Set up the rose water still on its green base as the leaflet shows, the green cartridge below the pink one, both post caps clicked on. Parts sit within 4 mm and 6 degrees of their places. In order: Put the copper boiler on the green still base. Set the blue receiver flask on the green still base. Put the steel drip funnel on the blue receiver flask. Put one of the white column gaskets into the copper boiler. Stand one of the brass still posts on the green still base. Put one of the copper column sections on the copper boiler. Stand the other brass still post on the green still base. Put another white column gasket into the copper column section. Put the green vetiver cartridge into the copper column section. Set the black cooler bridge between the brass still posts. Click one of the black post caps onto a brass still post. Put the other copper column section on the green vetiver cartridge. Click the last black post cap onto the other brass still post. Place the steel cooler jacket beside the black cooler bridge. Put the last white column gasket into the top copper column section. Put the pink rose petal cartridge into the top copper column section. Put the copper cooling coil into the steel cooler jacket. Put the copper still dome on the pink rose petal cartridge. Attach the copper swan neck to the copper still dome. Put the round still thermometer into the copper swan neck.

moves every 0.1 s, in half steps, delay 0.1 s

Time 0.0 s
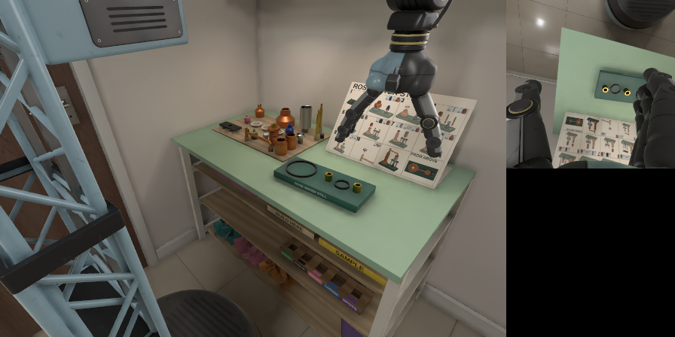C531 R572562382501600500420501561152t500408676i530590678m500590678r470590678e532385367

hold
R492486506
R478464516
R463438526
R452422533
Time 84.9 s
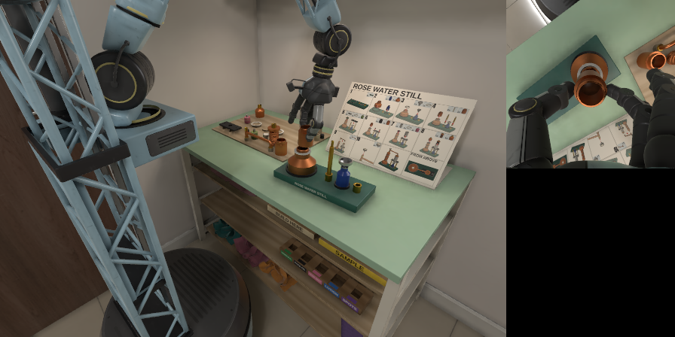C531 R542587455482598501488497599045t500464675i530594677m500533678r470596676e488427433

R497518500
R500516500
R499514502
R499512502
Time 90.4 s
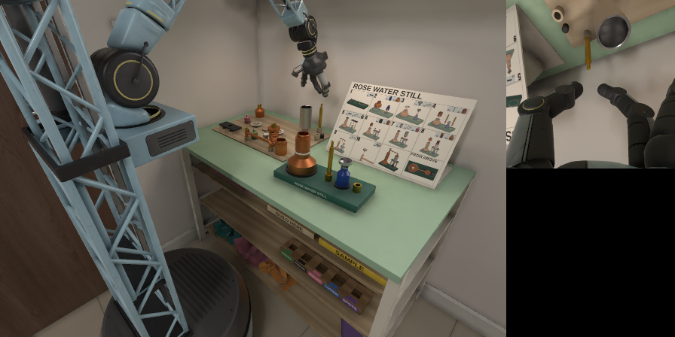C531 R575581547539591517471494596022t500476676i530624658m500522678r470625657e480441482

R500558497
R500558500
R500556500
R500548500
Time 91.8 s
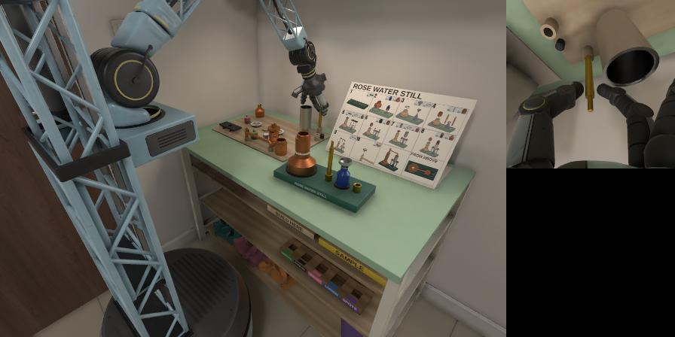C531 R575601547539590518471494595019t500477676i530624658m500520678r470625657e486452490

Rt500504500m500496500
Rt500504500m500496500
Rt500504500m500495500
Rt500501500i500501499m500497499r500499501
Rt500504498i500498502m500493497r500494505
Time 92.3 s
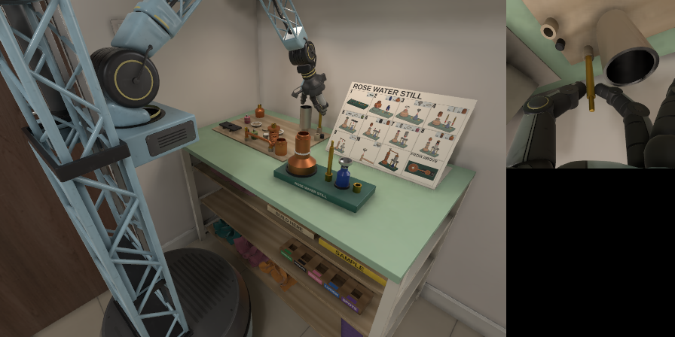C531 R575601547539590518471494595010t500482676i530624658m500516679r470625657e486452490

Ri500493506m500492496r500493506
R500498500t500506498i500490508m500490497r500492506
R500492500t500506498i500490508m500491497r500492506
R500486500i500492506r500492506
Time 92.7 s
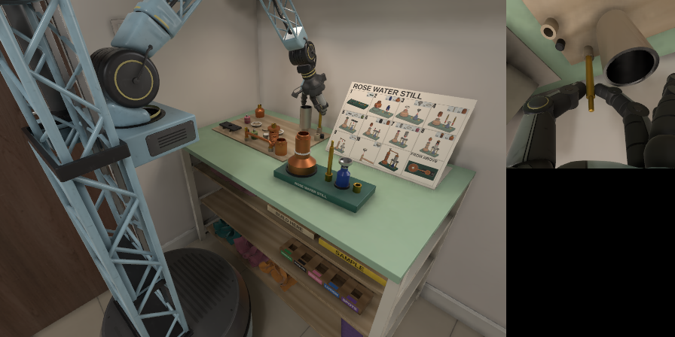C531 R575601547539591518471494596009t500482676i530616665m500514678r470617663e486452490

R500482500i500494504r500492505
R500476500r500492505
R500470500r500492505
R500462500i500496502r500492505
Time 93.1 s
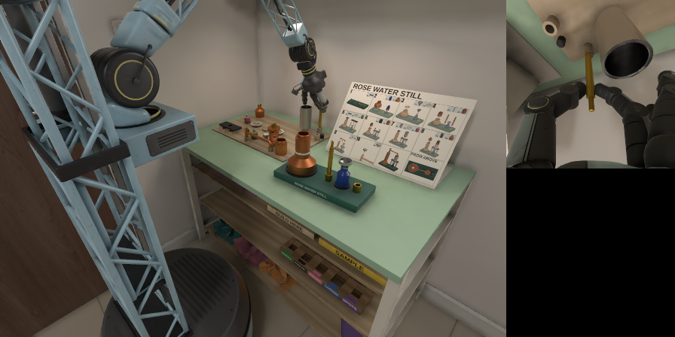C531 R575597547539590518471494595009t500482676i530608670m500514678r470607669e485450489

R500458500i500495503r500492505
R500466500i500495503r500492504e483482493
R500480500i500495503r500494503e487490501
Re495498504
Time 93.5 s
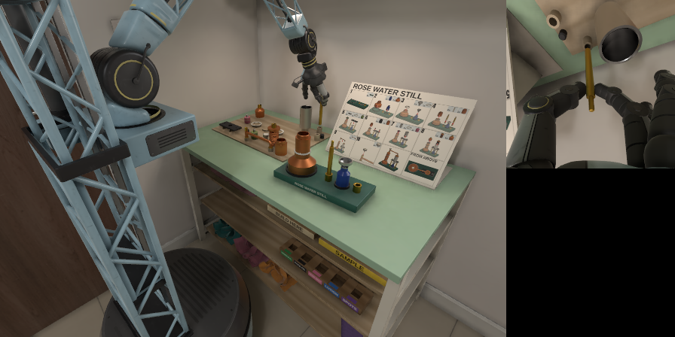C531 R575589547539590518471494595009t500482676i530603673m500514678r470598675e483446486

R500500500
hold
R498498496
R495490477
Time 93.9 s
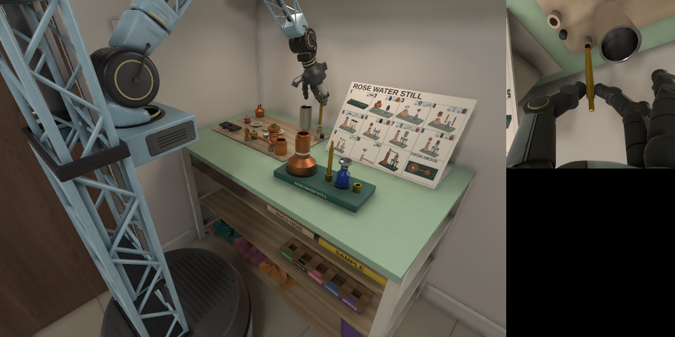C531 R575589547539590518471494596009t500482676i530601674m500514678r470596676e482446486

R491478451500504500500
R485470425500510500500
R484468410500516500500
R482470398500524500500
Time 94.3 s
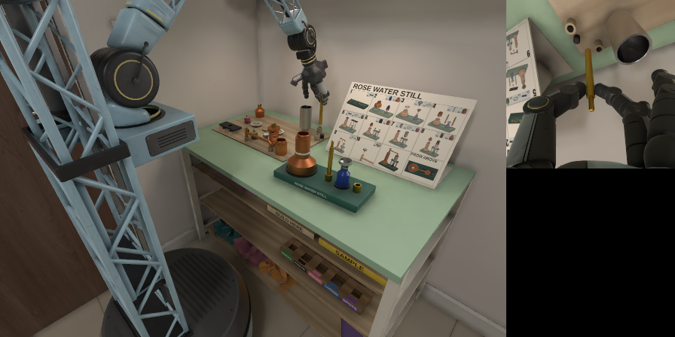C531 R573585537540590516475494597009t500482676i530601674m500514678r470596676e480441482

R482470391500528500500
R486474389500530500500
R494480388499530502500
R501486385499530502500
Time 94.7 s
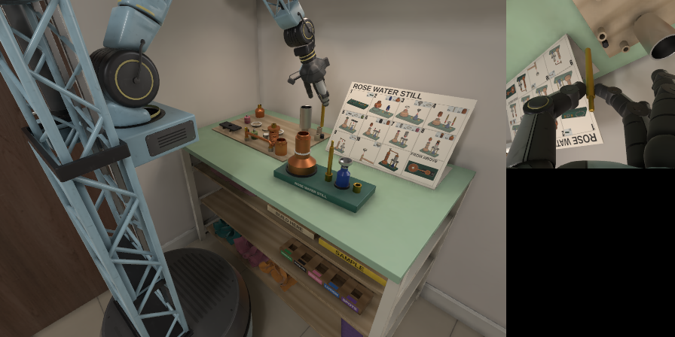C531 R570580515542590510494492600009t500482676i530601674m500514678r470596676e472432476

R508488385497530500500
R513492386498532499500
R514494387498534499500
R517496387499534502500
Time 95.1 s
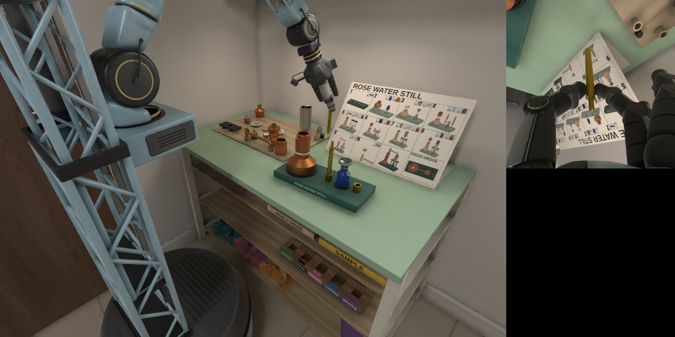C531 R572578491543590500515492599009t500482676i530601674m500514678r470596676e469428471

R518498385499532502500
R521500385500532500500
R519502388500532500500
R517502387498532499500
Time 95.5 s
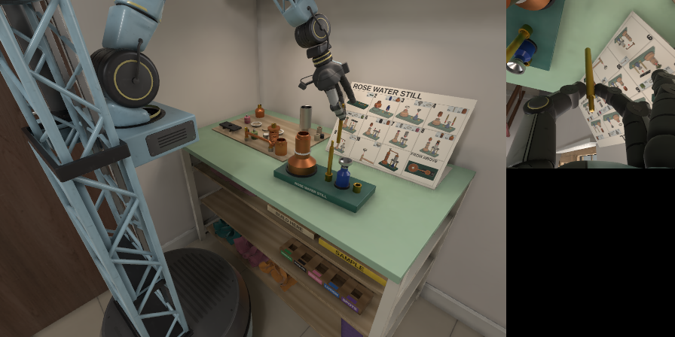C531 R575577468542590491537492593009t500482676i530601674m500514678r470596676e471427468

R518504385498530499500
R520506386500528500500
R520504386500530500500
R517506387500530500500
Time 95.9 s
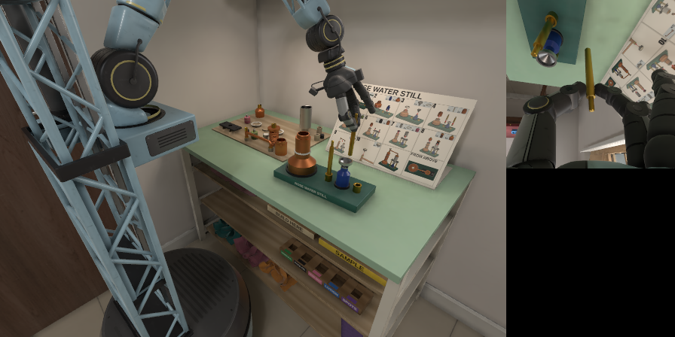C531 R579579445539590483555492583009t500482676i530601674m500514678r470596676e476428463

R515508390498530499500
R512508393498528499500
R510506404500522500500
R506504420500514500500
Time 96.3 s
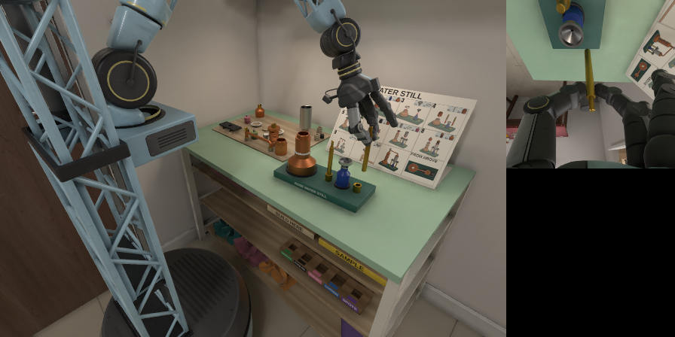C531 R582580423535590475571491570009t500482676i530601674m500514678r470596676e483431459

R504504436
R503502465
R501500488
hold
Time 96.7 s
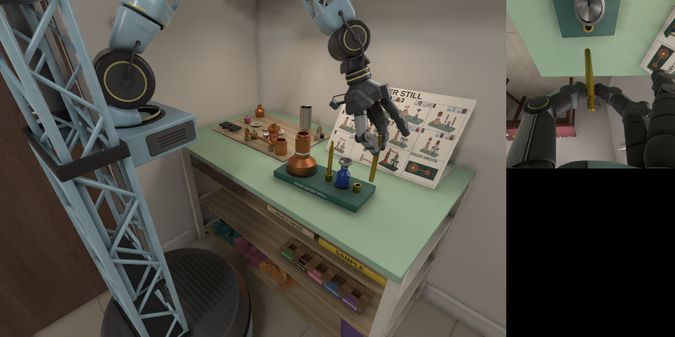C531 R583581412534590474574491567009t500482676i530601674m500514678r470596676e487431453

hold
hold
R493506510
R483514520
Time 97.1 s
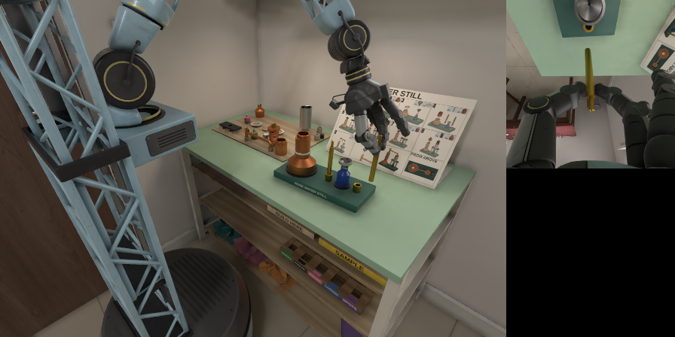C531 R583581412534590474574492567009t500482676i530601674m500514678r470596676e487431453

R479520526
R479518526
R483518524
R486518519500502503500
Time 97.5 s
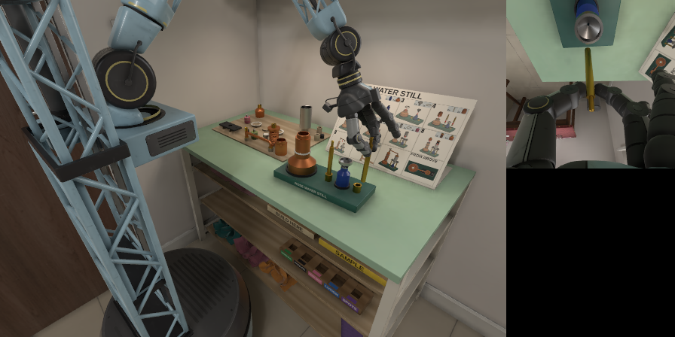C531 R579585417534590474574492567009t500482676i530601674m500514678r470596676e486432457

R489516512
R495514504
R497514500
R500514500
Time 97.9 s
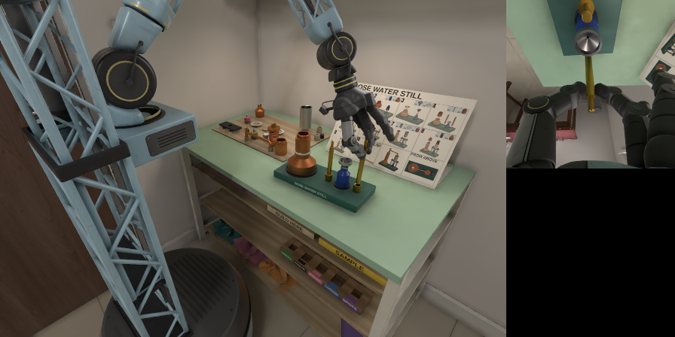C531 R577588419533591474574492567009t500482676i530601674m500514678r470596676e487434460

R500512500
R500510500
hold
hold
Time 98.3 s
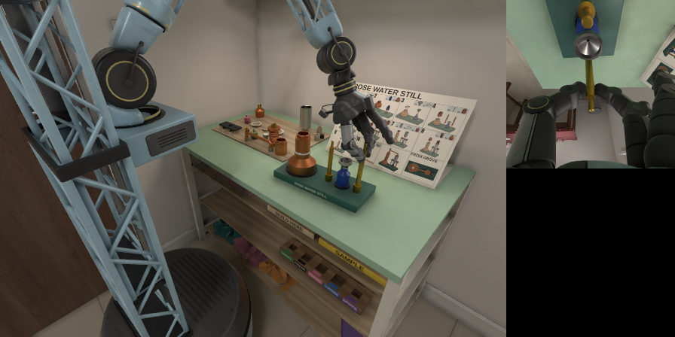C531 R577590419533591474574492567009t500482676i530601674m500514678r470596676e489435460

hold
R499508502501498498500
R499518502
R498520499
R500516500
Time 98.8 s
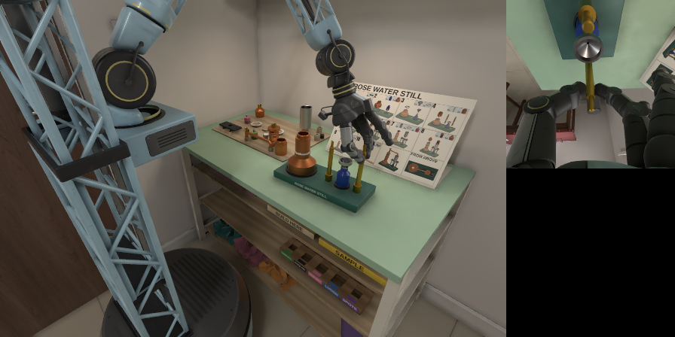C531 R577592419534591475574492567009t500482676i530601674m500514678r470596676e490436460

R499514502
R500512500
R500506500
hold
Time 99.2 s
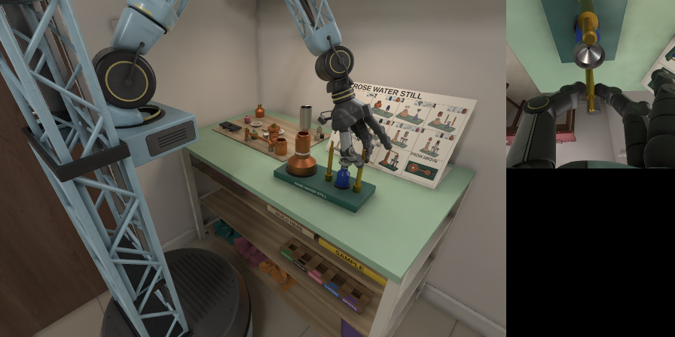C531 R577595419534591474574492567009t500482676i530601674m500514678r470596676e492438460

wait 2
Rt500503499m500495498r500499500
R500498500t500499500m500499500r500499500
R500496500m500501500r500501500
Rt500499500r500501500
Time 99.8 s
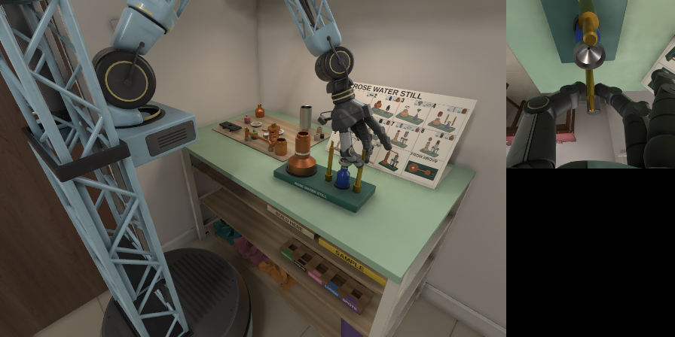C531 R577595419534591475574491567010t500482676i530601674m500515678r470595676e492438460

R500492500t500499500m500501500
R500488500t500499500m500501500
R500478500t500495500i500502499m500505500r500502499
R500472500t500493500i500512492m500508500r500515492
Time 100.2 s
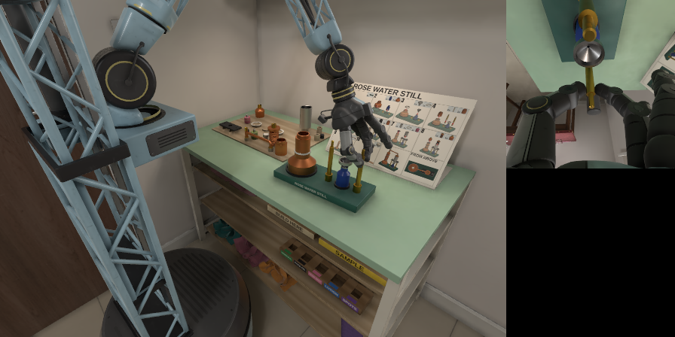C531 R577594419534591475574491567013t500480676i530601674m500516678r470596676e491437460

R500462500i500518488r500520488
R500452500i500517488r500520487
R500442500i500512490r500512491
R500440500i500507494r500510492
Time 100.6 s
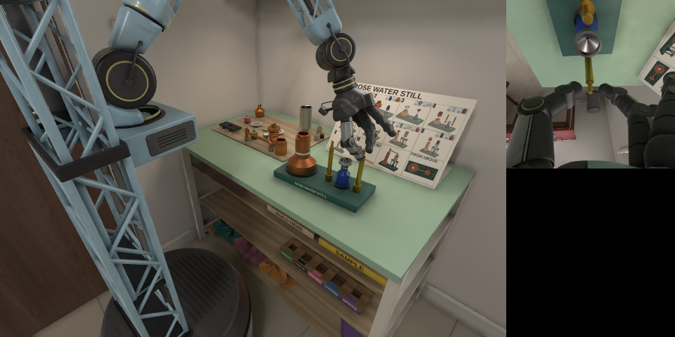C531 R577587419534591475574491567026t500474676i530616664m500524678r470614666e486433458

R500460500i500505495
Rr500505496
hold
Ri500501499
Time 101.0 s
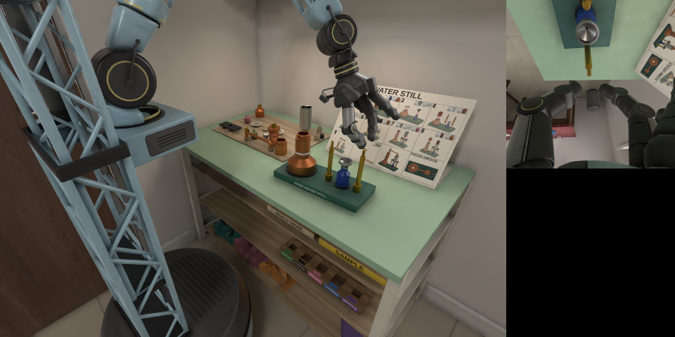C531 R577578419534591475574491567027t500473676i530623658m500524678r470624658e481428457

hold
R495498514500498500500t500497500i500501500m500503500e492500514
R486494537t500494500m500507500
R476490564502494504500t500491500m500510500
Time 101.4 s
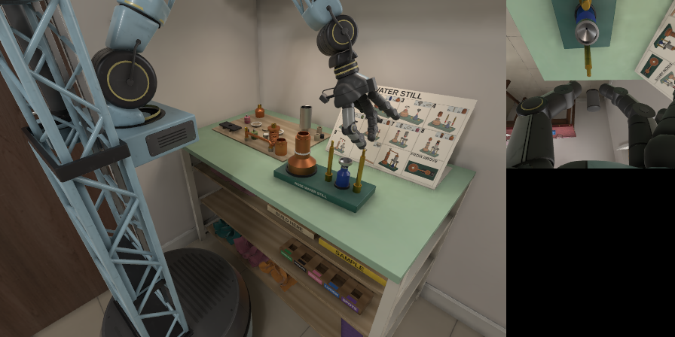C531 R577578420534591475573491567028t500473676i530625657m500525678r470624658e480429458

R469488584505490506500t500489500m500511500
R467490594507484510500t500488500m500512500
R461492605509482511500t500487500m500512500
R461496610508480513500t500489500m500510500
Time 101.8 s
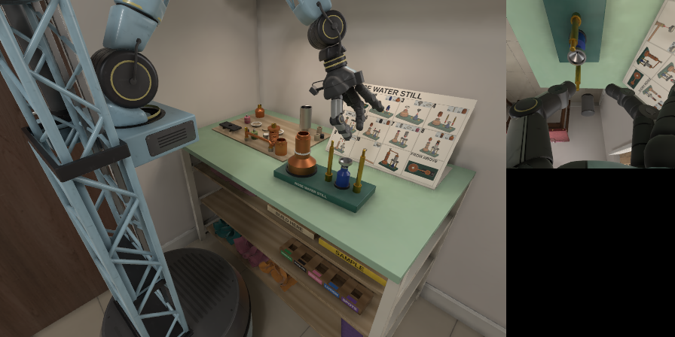C531 R571576435532593480569492572051t500462676i530625657m500536679r470624658e474426460

R461504610508480513500
R459512608510480514500t500496500
R460516607510480514500
R460516607510480514500
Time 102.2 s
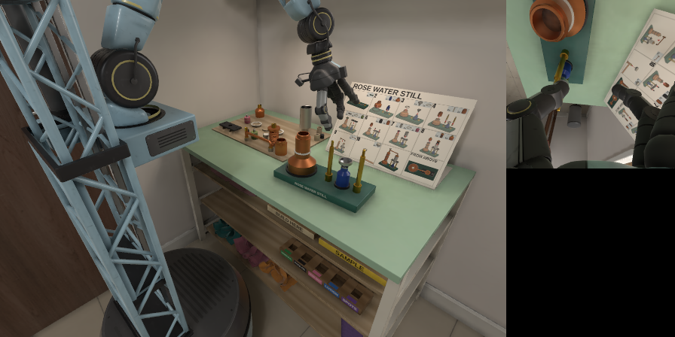C531 R563577458526596488559494580070t500452676i530625657m500546679r470624658e469424460

R459518608507480515500
R459520608507480515500
R460522607507480515500
R463522606507480515500
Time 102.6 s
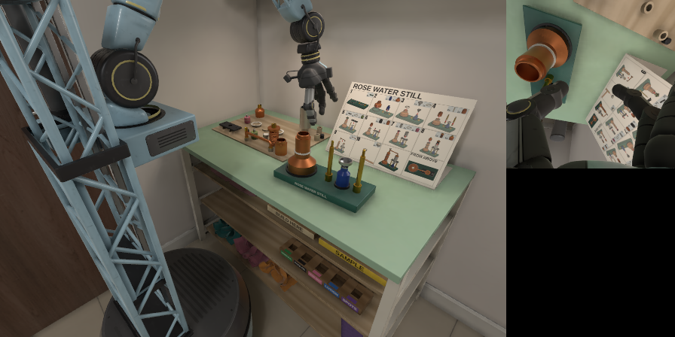C531 R554581479518598495548496588071t500452676i530625657m500546679r470624658e470425463

R462522608507480515500e516522529
R464520609507482515500
R464522609506482516500
R465526608504482515500
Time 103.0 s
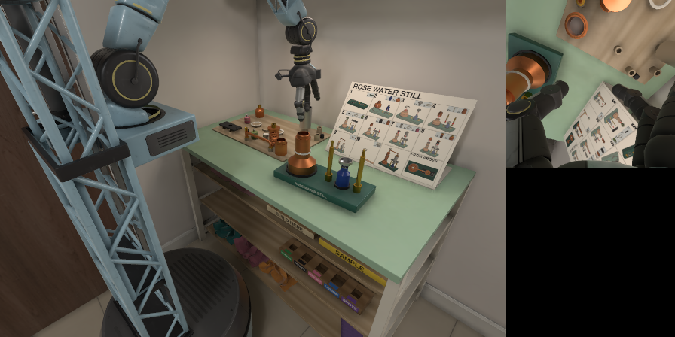C531 R546585501509600500536497593071t500452676i530625657m500546679r470624658e472429469

R466528609504480515500
R465532608504480515500
R467540604504482515500
R469552598504482515500
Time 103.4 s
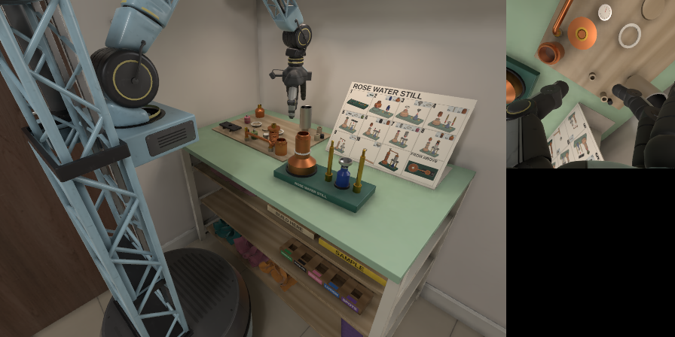C531 R539591523498600502523498597071t500452676i530625657m500546679r470624658e477436477

R471564592502480514500
R472572581502482514500
R469574567501484513500
R469568549501490508500
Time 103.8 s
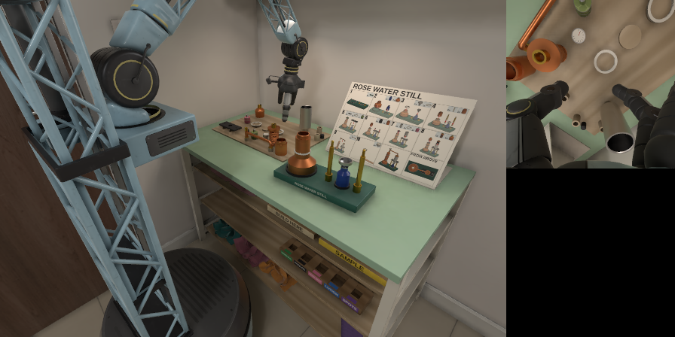C531 R533603542487599502510500599071t500452676i530625657m500546679r470624658e485449487

R472558536502494504500
R479540522
R490518510502500501500
R499504502
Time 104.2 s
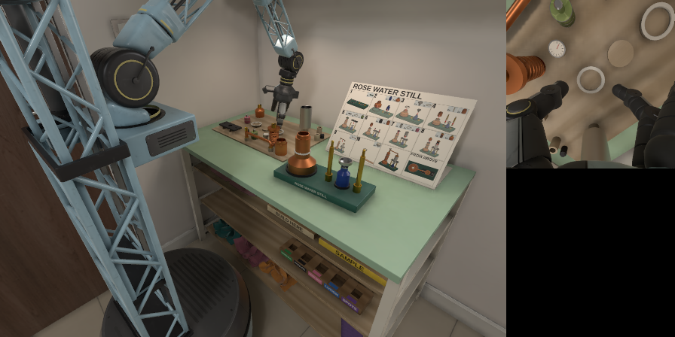C531 R527615551483599501505500600071t500452676i530625657m500546679r470624658e489458494

hold
hold
R498526499501500498500
R498548499502500497500
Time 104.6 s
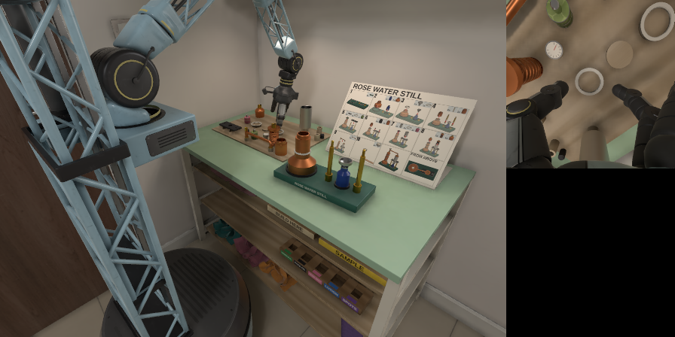C531 R527615551483598501505499600071t500452676i530625657m500546679r470624658e489459494

R498556499e510532520
R500540500
R500522500
hold
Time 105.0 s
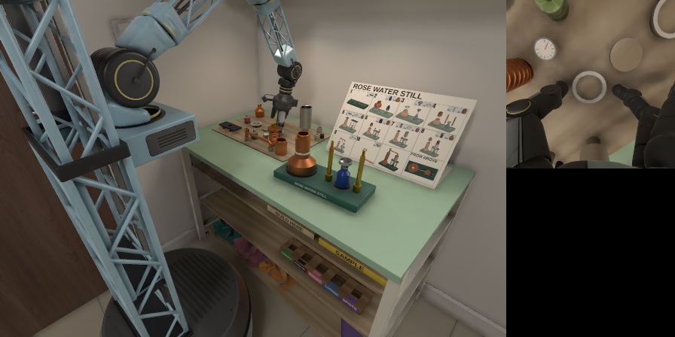C531 R527624551484599502505499600071t500452676i530625657m500546679r470624658e491464497

hold
Rt500504500m500496500
Rt500507500m500493500
Rt500511500m500489500
Rt500512500m500488500
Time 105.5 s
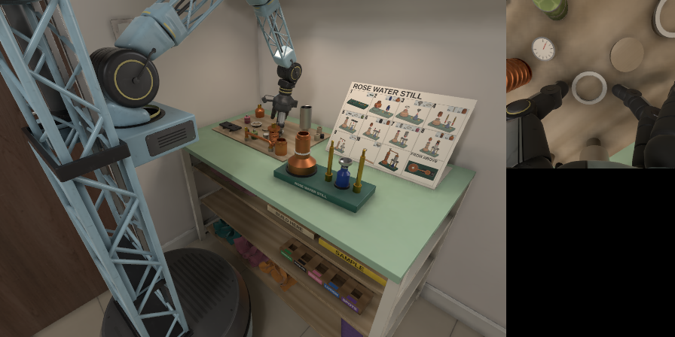C531 R527625551484599502505499600069t500453676i530625657m500545678r470624658e491464498

Rt500512500m500494500
Rt500505500m500495500
Rt500501499m500497499
Rt500503499i500498501m500492498r500499501
R499504502t500506499i500494505m500489498r500495505
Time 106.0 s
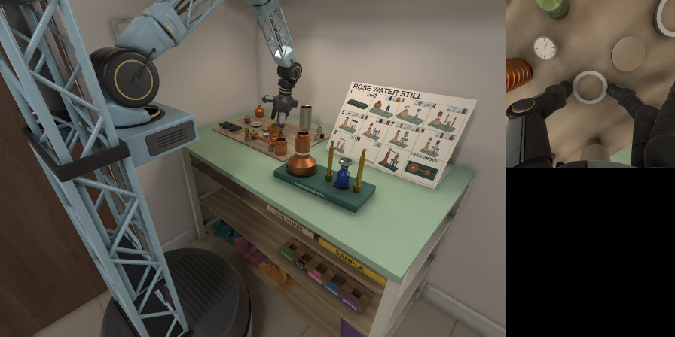C531 R527625551484599502505499600053t500459676i530625657m500536679r470624658e491464498

R497500500i500492506m500491498r500490508
Ri500492506
R499498502t500507499i500492506r500492506
R500494500i500492505r500492505
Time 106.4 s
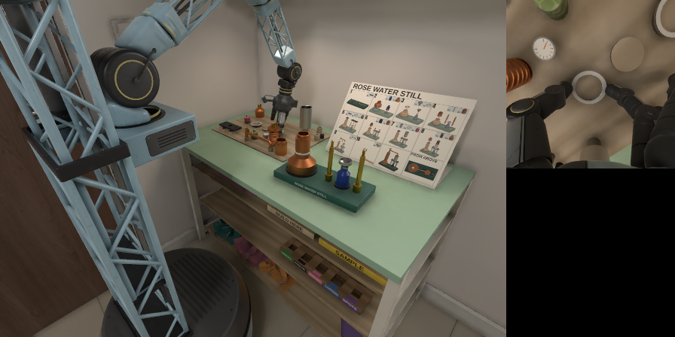C531 R527625551484599502505499600051t500459676i530617663m500534678r470616664e491464498

R500490500i500492505r500492505
R498482499i500492505r500492505
R500476500i500492505r500492505
R501470498i500492505r500492505
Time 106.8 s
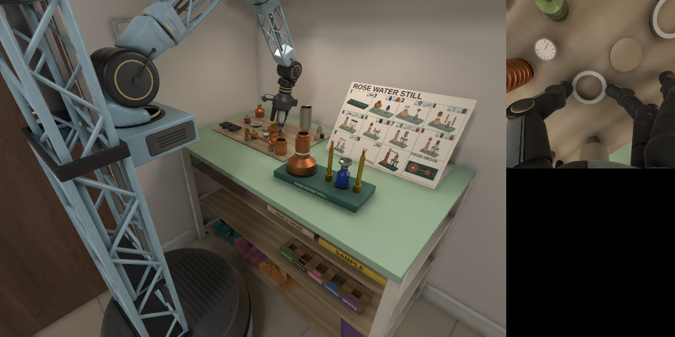C531 R526623551484599502505498600051t500459676i530608669m500534678r470607670e491463497

R501470498i500492504
R500480500i500492504
hold
hold
